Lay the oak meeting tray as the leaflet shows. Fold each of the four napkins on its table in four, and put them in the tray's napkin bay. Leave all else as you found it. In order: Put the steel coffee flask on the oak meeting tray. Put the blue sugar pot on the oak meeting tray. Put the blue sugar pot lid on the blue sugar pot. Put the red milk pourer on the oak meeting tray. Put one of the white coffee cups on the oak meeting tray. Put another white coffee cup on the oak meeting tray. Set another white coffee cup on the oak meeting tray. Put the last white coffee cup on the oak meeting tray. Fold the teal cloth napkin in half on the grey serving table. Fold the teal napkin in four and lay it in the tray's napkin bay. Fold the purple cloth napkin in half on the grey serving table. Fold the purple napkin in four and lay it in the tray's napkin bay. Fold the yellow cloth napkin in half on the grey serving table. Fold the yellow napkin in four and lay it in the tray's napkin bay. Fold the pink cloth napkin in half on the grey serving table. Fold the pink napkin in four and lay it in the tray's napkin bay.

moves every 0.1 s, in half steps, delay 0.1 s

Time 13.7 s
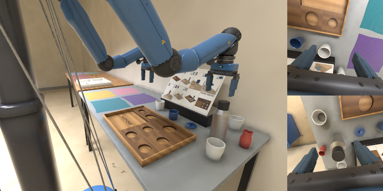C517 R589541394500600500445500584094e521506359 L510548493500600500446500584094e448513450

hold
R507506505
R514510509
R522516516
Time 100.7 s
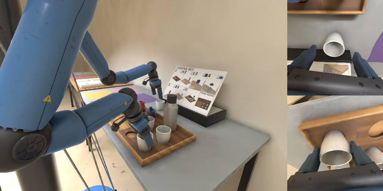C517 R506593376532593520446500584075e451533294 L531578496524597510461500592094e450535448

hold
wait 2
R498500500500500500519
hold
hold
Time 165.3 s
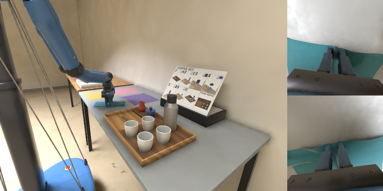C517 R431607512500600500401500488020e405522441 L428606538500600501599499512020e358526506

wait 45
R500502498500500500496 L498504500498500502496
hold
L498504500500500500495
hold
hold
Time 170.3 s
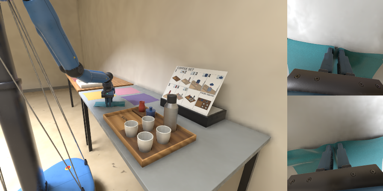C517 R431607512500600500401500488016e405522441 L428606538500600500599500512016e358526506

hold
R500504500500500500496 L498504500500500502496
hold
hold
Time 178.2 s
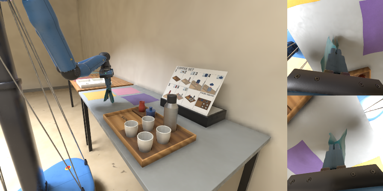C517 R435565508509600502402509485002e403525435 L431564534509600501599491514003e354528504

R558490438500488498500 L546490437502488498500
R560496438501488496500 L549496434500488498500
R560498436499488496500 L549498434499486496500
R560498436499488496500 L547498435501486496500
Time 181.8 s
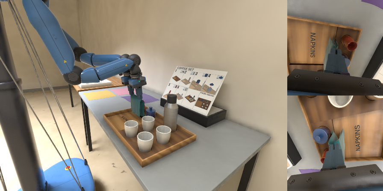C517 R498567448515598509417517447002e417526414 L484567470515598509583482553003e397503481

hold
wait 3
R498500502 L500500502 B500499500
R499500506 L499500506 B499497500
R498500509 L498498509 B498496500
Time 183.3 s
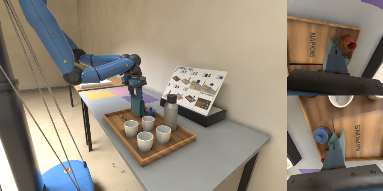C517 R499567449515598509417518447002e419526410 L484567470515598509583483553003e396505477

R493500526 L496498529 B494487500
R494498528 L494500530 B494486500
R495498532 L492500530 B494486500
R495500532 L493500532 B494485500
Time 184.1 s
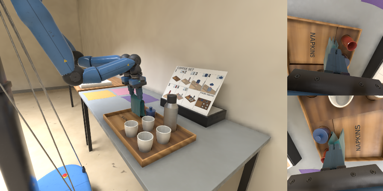C517 R499567449515598509417517447002e424524400 L484567470515598509583483553003e395509469

R494498530 L494500530 B494486500
R494500528 L494498528 B494487500
R494498528 L494498528 B494487500
R494498528 L494500528 B495487500
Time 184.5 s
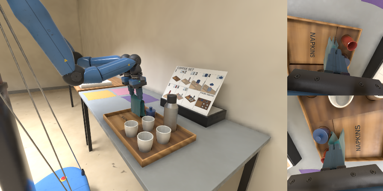C517 R499567448515598509417517447002e426523397 L484567470515598509583482553003e395510466

R495500526 L495500526 B495488500
R496500521 L496500521 B496490500
R496498519 L496500519 B496491500
R496498519 L496500519 B496491500
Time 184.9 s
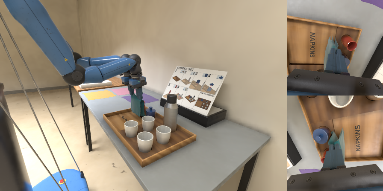C517 R499567448515598509417517447002e428522394 L484567470515598509583482553003e395511462

R497500517 L497498517 B497492500
R498500511 L496498511 B498494500
R498500509 L498500509 B498496500
R497500507 L500500508 B498497500
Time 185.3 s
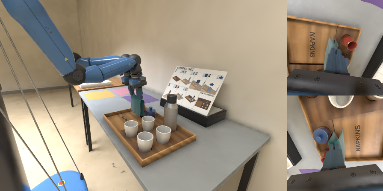C517 R499567448515598509417518447002e429522393 L484567470515598509583482553003e396511461

R499498504
R498498502
L498500500
hold
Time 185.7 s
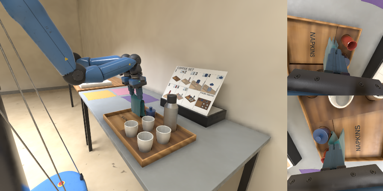C517 R499567448515598509417517447002e429521392 L484567470515598509583482553003e396511460

hold
hold
hold
hold
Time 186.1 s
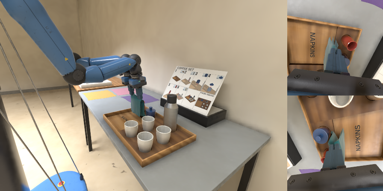C517 R499567448515598509417517447002e429521392 L484567470515598509583482553003e396511460

hold
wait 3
R498508498 L498508498
R498518498 L498518498
R495528497 L495528497
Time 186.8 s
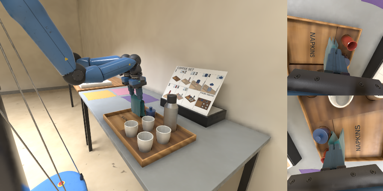C517 R498568448515598509417517447002e429522392 L484569470515598509583483553003e395512460

R491534494502500498500 L491534494502500498500
R476530485503500495500 L477532487503500495500
R465522479505500493500 L465524479504500491500
R460520476506500491500 L460520474506500491500
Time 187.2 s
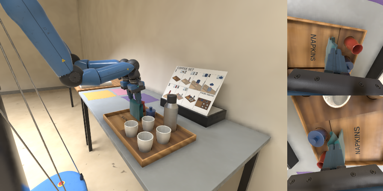C517 R495575446517598511418520447002e422525387 L481576468517598511583480553003e389516458

R460522474506500491500 L460522474506500491500
R464528475506500491500 L462526477506500491500
R469532478506500489500 L467532480506500491500
R471534480508500488500 L471536480506498491500
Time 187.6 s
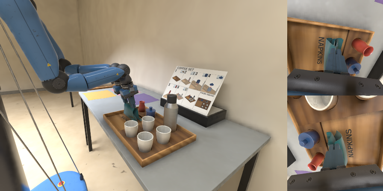C517 R487580441523596515419527448002e414528380 L473580463523596515581472551003e379521456

R471536480508500490500 L471536480508500488500
R469536480506500491500 L469534480508500488500
R467534480506500489500 L467534480506500489500
R469534480508500488500 L470534482506500489500
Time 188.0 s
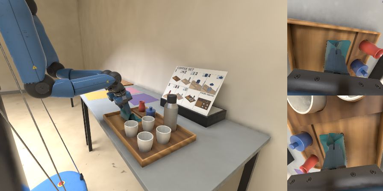C517 R481588437531593520422536450002e404530371 L466588459531593520578463550003e369526454

R472534482508500490500 L472534482506500491500
R476530485507500492500 L474530485507500492500
R479524486505500493500 L479526486505500493500
R481522486503500493500 L481522488503500493500
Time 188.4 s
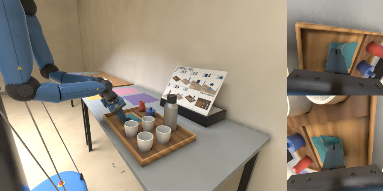C517 R474596432538589525425546452002e394530362 L459596454538589525575454548003e359528454

R481520488503500495500 L479520488503500495500
R483516489503500495500 L481516490503500495500
R486512491 L486512493
R491508494 L493506495502500498500
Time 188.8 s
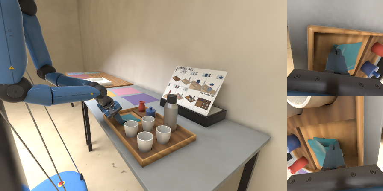C517 R470599430542587527427549453002e391530359 L456600452542587526573451547002e356529454

hold
hold
hold
hold
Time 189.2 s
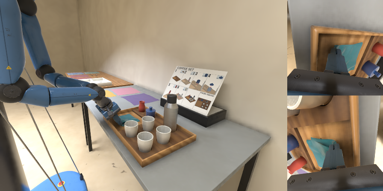C517 R469600429542587527427550453002e390530358 L455601451542586527573450546002e355529454

hold
hold
L498500502
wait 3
R500500500500500498520 L500498500500500500519
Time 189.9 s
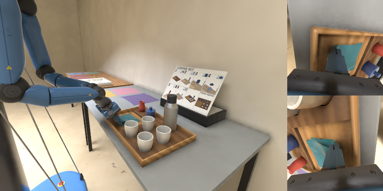C517 R469600429542587527427550453002e390530358 L455601452542586527573450546002e355529454

hold
L500500500
hold
hold
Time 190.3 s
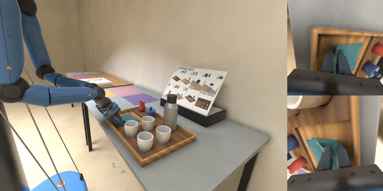C517 R469600429543587527427550453022e390530358 L455601452542586527573450546021e355529454

hold
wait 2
R495492497 L495492497
R491482494 L491484494
R486474491 L484474491
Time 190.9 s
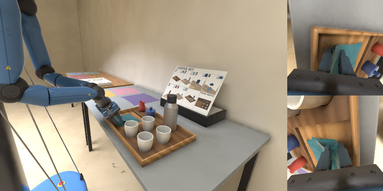C517 R468599429542587527427550453022e389529357 L454599451542586527573450546022e353529454

R483468489 L481468490500500500503
R484464491500500502500 L482464494498500502500
R491460496499500504506 L488458501499500504506
R501452506495500507500 L495450515497500507500
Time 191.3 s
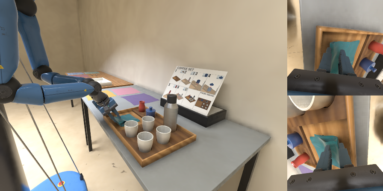C517 R465592427542587527427549453022e387529354 L450592450542587526573451547026e350530455

R512442516494500509512 L502444530494500509506
R517434523494500509500 L507436541492500510500
R522428528492500512509 L509428549492498512505
R524428534491500514500 L508428558493498514500
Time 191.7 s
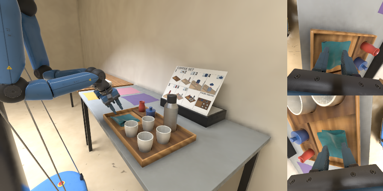C517 R469576432534591522423541451038e393530361 L451577458534591521577460549038e352530456

R527432539491500514500 L511432563493500514500
R530442547490500512500 L515440568493500514500
R534448552492500512500 L518448576493500514500
R535456556492500512500 L519456580492500512500
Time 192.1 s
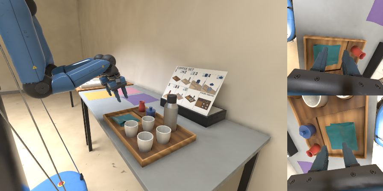C517 R474564440526595516420531448038e404530372 L453564471526595516580469551038e359528458

R535460560492500512503 L520462582492500512500
R533462560492500512500 L520462584494500511500
R533462560492500512500 L522462583494500511500
R533462560492500512500 L522462583494498511500
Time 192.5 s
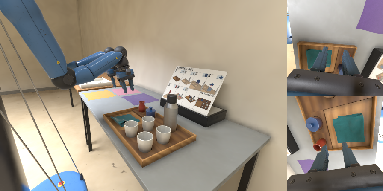C517 R482556453517598511418520447038e419525389 L458556489517598511583480552038e372524464

R535462560494500511500 L520462584494500511500
R535462560494500509500 L520462582494500511500
R533462558494500509500 L519464580492500510500
R530466555494500509500 L518466574494500509500
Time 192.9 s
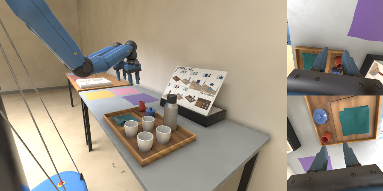C517 R491546468508600505416509446041e435512408 L463547510507600504584491553038e389513478

R527470547494500509500 L517468568496500509500
R523474540495500507500 L512474555495500507500
R519478531497500505500 L509478543497500505500
R513484522499500504500 L509484531499500504500
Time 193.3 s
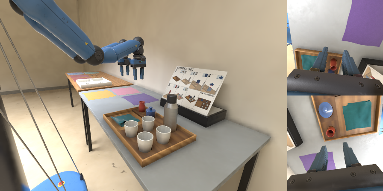C517 R496541477502600500416501446041e444500418 L466541523502600501585498553038e397504487

R507488515 L505488522
R504494507500500500500 L502494510
L500498502500500500500
R500500500500500500500
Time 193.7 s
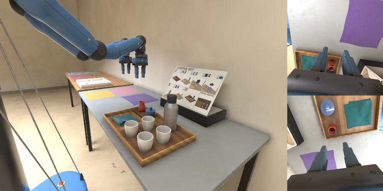C517 R497539479500600500416500446041e445497420 L467540526500600500584499554038e399501489

hold
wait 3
R496504491 L499502488
R494508481 L497508478
R491516475 L495514468
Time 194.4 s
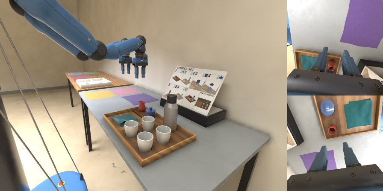C517 R497540478500600500416500446041e445498419 L467540524500600500584500554038e398502488

R485522470 L493520459
R482530463 L491528447
R479534458500500500497 L491534439
R475538450500500500497 L491540428
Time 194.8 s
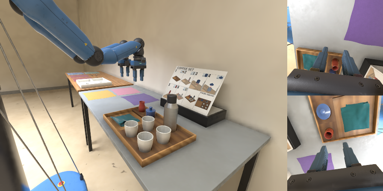C517 R494545472500600500416500446041e442504415 L466545516500600500584500554038e396507483

R472544445 L489544421
R471546443 L487544419
R471546443 L487544419
R472546445 L488546417
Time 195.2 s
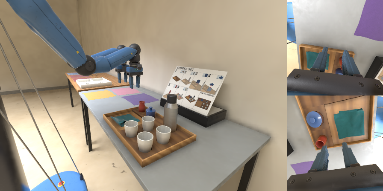C517 R487556459501600500416501446038e432517402 L463555497500600501584499554038e388515472

R472546445 L488546417
R472546445 L489546419
R471546443 L487548419498500500497
R471546443 L487546419
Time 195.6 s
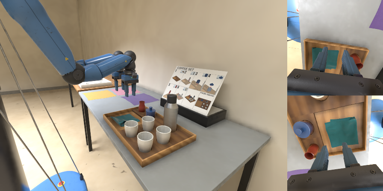C517 R481566447501600500416501446038e423524391 L461566479500600501584500554038e382520464

R470546445 L487546419
R473548449 L488548423
R475550452 L489550431
R482554465 L493552448
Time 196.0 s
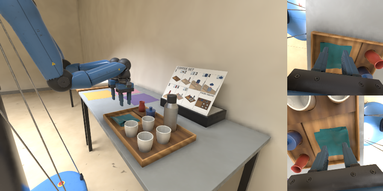C517 R476575436501600500416501446038e417527383 L458575463500600500584500554035e378522459

R489556478 L497556468
R496558489 L499558484
R499558496 L499558494
R500552498 L500550500
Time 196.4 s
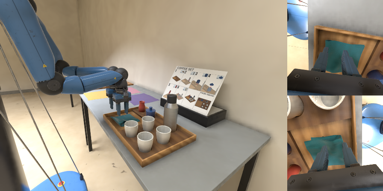C517 R473588430500600500416500446038e412529378 L457588455500600500584500554035e377522456

R500542500 L500542500
R500532500 L500532500
R498526500 L500526500
R498524500 L500524500
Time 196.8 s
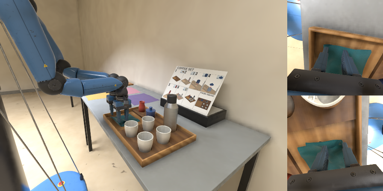C517 R473598430500600500416500446038e413529379 L457598455500600500584500554035e379522456

R500524500 L498524500
R500522500500500500497 L498522500
R500518500 L500518500
R500510500 L500510500
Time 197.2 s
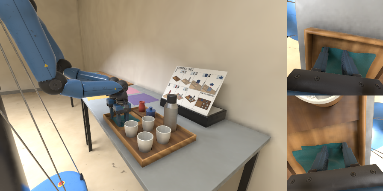C517 R473604430500600500416500446038e413528379 L457604455500600500584500554035e381521456

R500502500500500500496
L500502500
hold
hold
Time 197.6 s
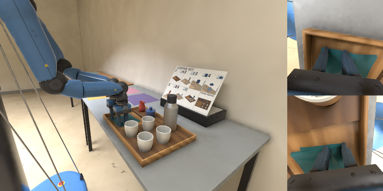C517 R473604430500600500416500446034e413528380 L457604455500600500584500554035e381521456

hold
hold
R500492500500500500503 L500492500
R500480500 L500482500
R500468500 L500468500
